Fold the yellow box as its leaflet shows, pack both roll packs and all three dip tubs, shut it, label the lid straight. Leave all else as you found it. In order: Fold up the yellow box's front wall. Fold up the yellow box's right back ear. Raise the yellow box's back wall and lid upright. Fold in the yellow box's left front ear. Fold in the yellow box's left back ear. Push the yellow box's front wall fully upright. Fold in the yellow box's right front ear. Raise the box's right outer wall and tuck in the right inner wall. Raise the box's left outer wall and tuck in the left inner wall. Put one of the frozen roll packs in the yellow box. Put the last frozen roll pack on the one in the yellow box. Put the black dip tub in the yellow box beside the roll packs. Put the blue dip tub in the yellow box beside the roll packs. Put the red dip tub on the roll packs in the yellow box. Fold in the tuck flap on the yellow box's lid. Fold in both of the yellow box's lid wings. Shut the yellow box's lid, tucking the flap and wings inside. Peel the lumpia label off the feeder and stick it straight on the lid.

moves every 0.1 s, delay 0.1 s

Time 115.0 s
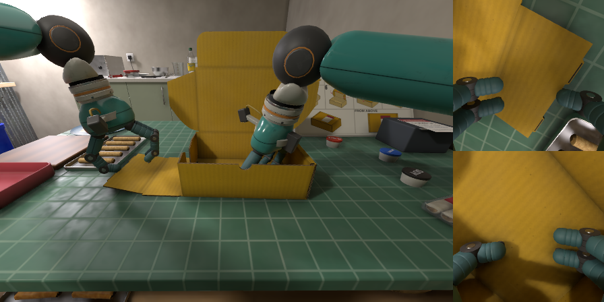C526 R517553329487596524570492571046t500469628i512532630m488532630e592503283 L450545335522597508409524467052t500537633i512468630m488468630e386480276 E500526

L511493500
L512494500t500489499
L512494500
L513495500t500488498
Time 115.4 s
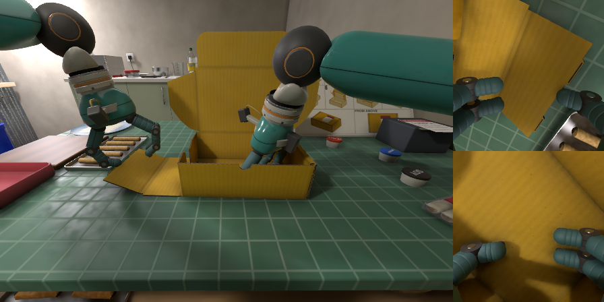C526 R517553329487596524570492571046t500470628i512532630m488532630e592503283 L451542335522597508409523466052t500537633i512468630m488468630e387478277 E500526

L514496500t500488498
L514497500
L513499500t500488498
Lt500487498
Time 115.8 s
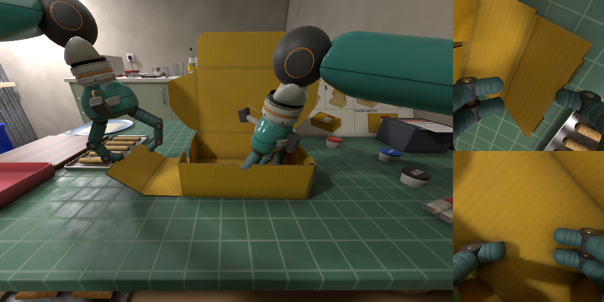C526 R517553329487596524570492571046t500470628i512532630m488533630e592503283 L453539335522597508409523466051t500536633i512468630m488468630e388477278 E500526

hold
L509504501
L509504501500500498500
hold
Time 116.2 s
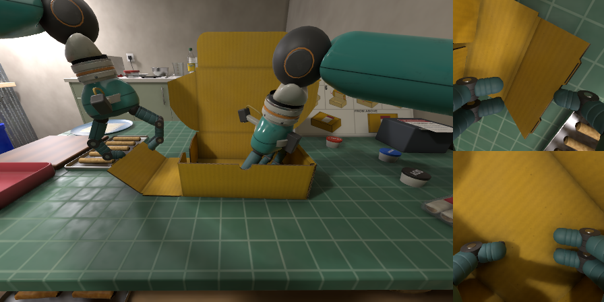C526 R517553329487596524570492571046t500470628i512532630m488533630e592503283 L453538335521597508409523466048t500534632i512468630m488468630e388477278 E500526

hold
Rt500494503
Lt500490499
R504518497
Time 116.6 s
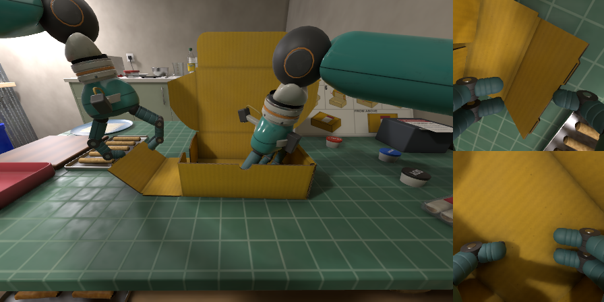C526 R517553329487596524570492571046t500470628i512532630m488533630e592503283 L453538335521597508409523466048t500533631i512468630m488468630e388477278 E500526

L508504501
L504503501
L499502501t500491499
L493501501t500493499
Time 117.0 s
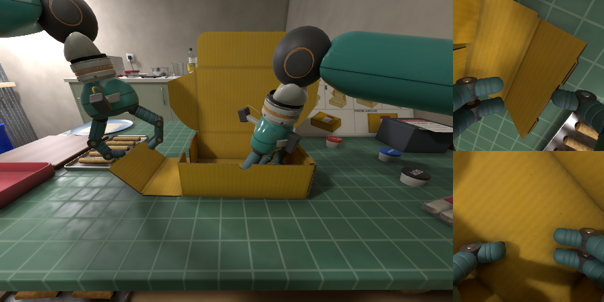C526 R517553329487596524570492571046t500469628i512532630m488532630e592503283 L453538334522597508409523466045t500530631i512468630m488468630e387477277 E500526

L488504501t500496500
L486513501t500499500
L487521501t500502501
L493524501t500504500
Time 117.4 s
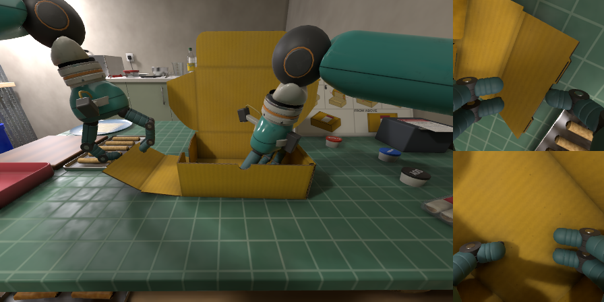C526 R516553329487596524570492571046t500469628i512532630m488532630e591503283 L447542334523597508409524466040t500526631i512468630m488468630e384479274 E500526

Rm500509507 L503522502t500506499
L513513504t500506498e510505508
L519502506500499499500
L520489506500498497500
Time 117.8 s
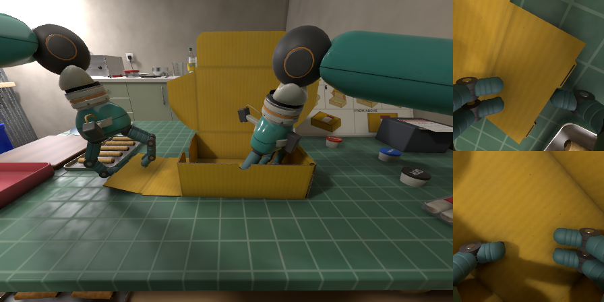C526 R517553329487596524570492571046t500469628i512532630m488532630e591503283 L449549335523597508409524466048t500534630i512468630m488468630e387481276 E500526

L516481504501498495500
L513473503502498493500
Rm500510506 L512471501502498492500
Rt500496503 L514471501503498491500
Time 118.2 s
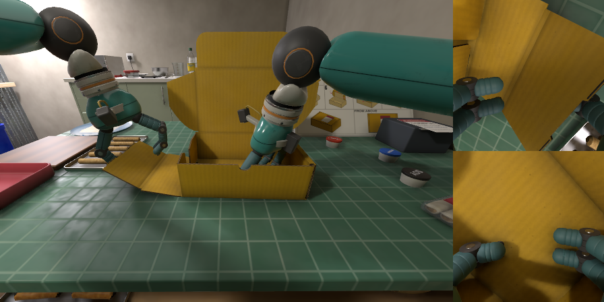C526 R517553329487596525570491571046t500469628i512532630m488532630e591503283 L456539336531594511413533464049t500534630i512468630m488468630e386479276 E500526

L516473500503498491500
L518476500503497491500
L521477499503497492500
Rm500510506 L523480499503498494500
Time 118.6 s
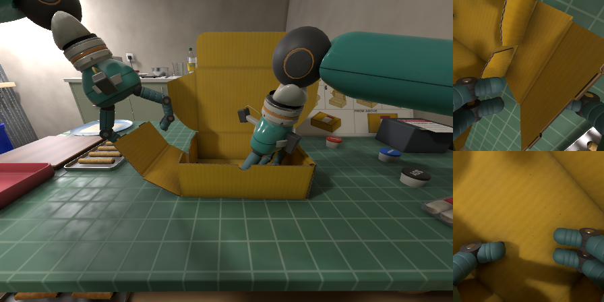C526 R517553329487596524570492571046t500469628i512532630m488532630e591503283 L464527336543589517420546463049t500534630i512468630m488468630e384477275 E500526

L524483499503498495500t500499499
L521487499502498496500e504496505
L516491500501498497500
L509496501t500498500
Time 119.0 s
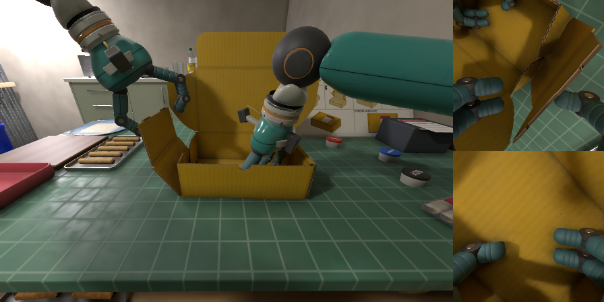C526 R516553329487596524570492571046t500469628i512532630m488532630e591503283 L473519335548585522424553463048t500534629i512468630m488468630e386476277 E500526

L503500501500500499500
hold
Rm500511506
hold
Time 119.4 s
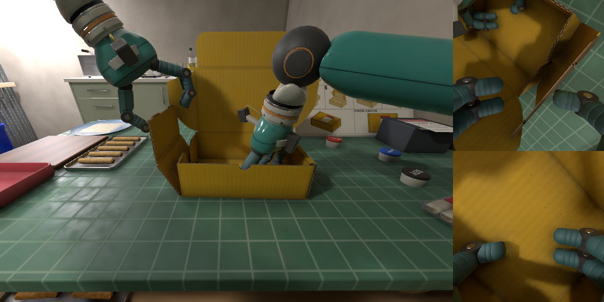C526 R516553329487596524570492571046t500469628i512532630m488532630e591503283 L475518335549584523425554462047t500533629i512468630m488468630e386476277 E500526

hold
Rt500496504m500511507 L501503502t500500501
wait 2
L502502501t500500501
L508501501500498500500
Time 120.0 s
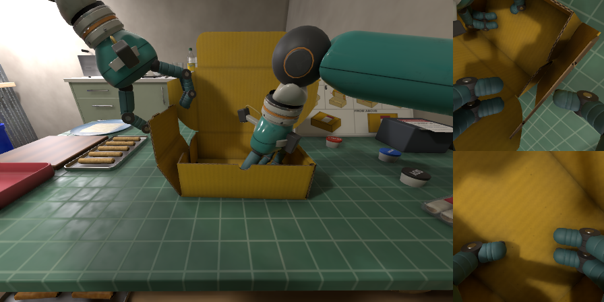C526 R516553329487596524570492571045t500470628i512532630m488533631e591503283 L475519335549584523425554462048t500533630i512468630m488468630e386476277 E500526

Rt500495503 L516500501500495500500t500500501
Rm500510506 L524499500500493501500
L529499500500490501500
L525501502496480500500
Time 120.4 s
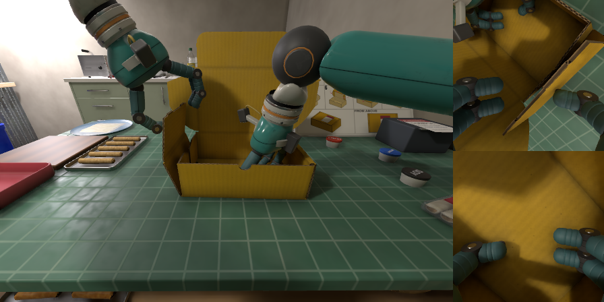C526 R516553329487596524570492571045t500470628i512532630m488533631e591503283 L483518334547584527428554456048t500533631i512468630m488468630e392477282 E500526

Rt500494503 L518505504492471498500
L511508505489463497500
L508509506486459495500
L506512505484455489500m500506498e513511506
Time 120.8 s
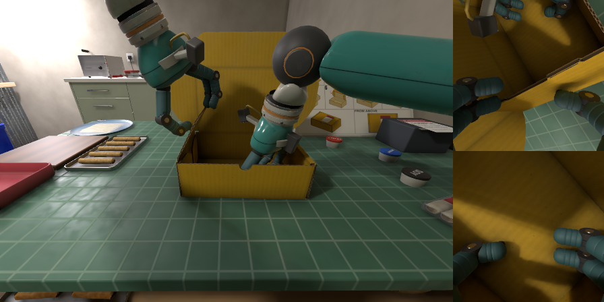C526 R517553329487596524570491571047t500470628i512532630m488536631e592503283 L489519335535587534456547424055t500537629i512468630m488461632e401478287 E500526

Rm500502505 L500519506482452485500t500494503m500510498e504517499
Rm500493504 L493524508480451482500t500492503m500515497e498524493
Rt500493503m500486502 L489529507477449479500t500490504m500519499e493528489
R500502502500500500500m500480500 L500502503500501501500t500487503i500500501m500518502
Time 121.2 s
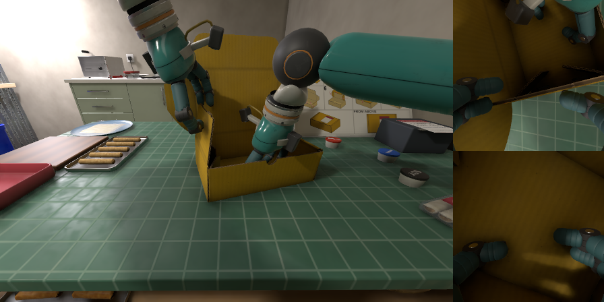C526 R518553332488596526571490570053t500472629i512532630m488552635e591503284 L489518336535587534510533406061t500542631i512468630m488459626e400482286 E500526

Rt500489503m500476499 L505501504504511504500t500482501m500517506
Rm500476497 Lt500488500m500510504
Rt500494503m500484496
Rt500495503m500491497 Lt500490498
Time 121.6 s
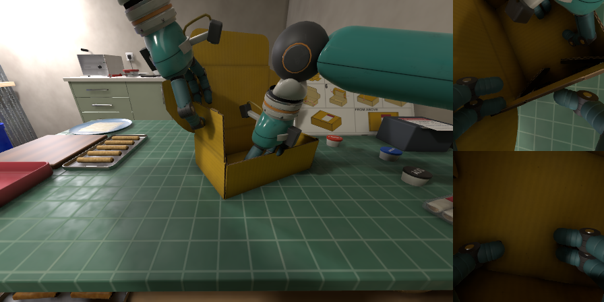C526 R518552332489596526571489570046t500467630i512532630m488529633e591502284 L489517335534588534503535406048t500534635i512468631m488471632e401480287 E500526

Rt500497502m500502498 Lm500505499
Rm500507499 Lt500492497
Rt500498501m500507500 Lm500503498
Rt500498501
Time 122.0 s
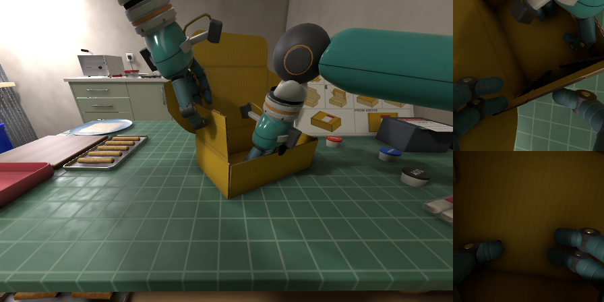C526 R518552332488596526571490570047t500467630i512532630m488529630e591502283 L490517335534588534505534406047t500534635i512468631m488471633e401480287 E500526

Lt500492496m500502498
Rt500498501m500501500 Lt500493496m500501498
Lt500493495i500500499
R500505498t500499501 L500501502502500500500m500501498
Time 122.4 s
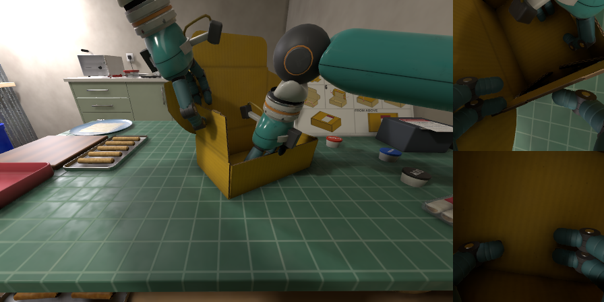C526 R518552332488596526571490570048t500467630i512532630m488532631e591502283 L490518335535588534506534406046t500532633i512468631m488470631e401481287 E500526

R500506498 L501500501505502502500t500495496
R500507498 L501499501508504503500m500501499
R501507499t500498502 L502498500510506504500t500497499m500501499
R501508499 L503499499511507505500m500500499
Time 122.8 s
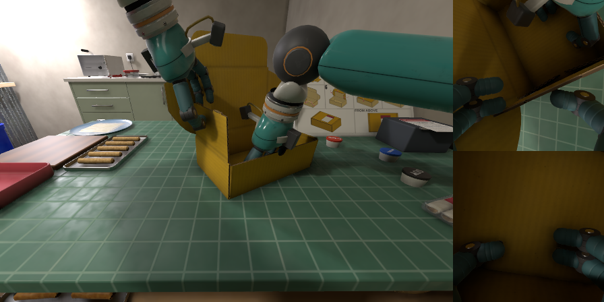C526 R518552332487596526571490570047t500468629i512532630m488532631e591503283 L490517335533585542497545411043t500529629i512468630m488470630e401480287 E500526

L503500498511508506500t500500501
L499502494510511508500t500501500m500498500
L494504489507515509500t500503501m500498501
R501508499t500498502 L489507486503514508500t500503501
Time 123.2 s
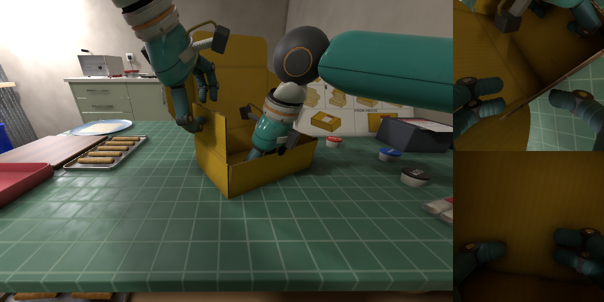C526 R518552332487596525571491570047t500468629i512532630m488532631e591503283 L490517332531582549477556421044t500530630i512468630m488469630e399479286 E500526

L485510486501511506500t500503501
L483513486499509504500t500503500
R502508499t500498503 L482514487498507503500t500503500e482496487
L483516488497505503500t500502500
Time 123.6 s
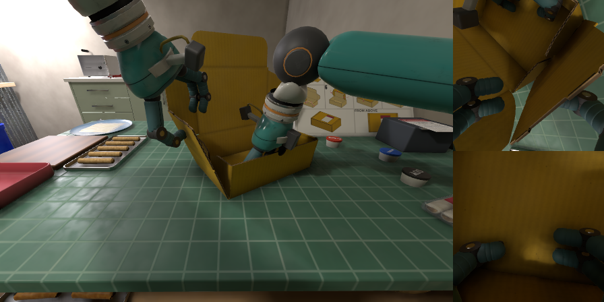C526 R518553332487596525571491570046t500468629i512532630m488532631e591503283 L483522326532584544461554425048t500533631i512468630m488468631e392478281 E500526

L484517489497503502500t500500499
L485519490497503502500
L487520491497503502500
L489521492497503502500
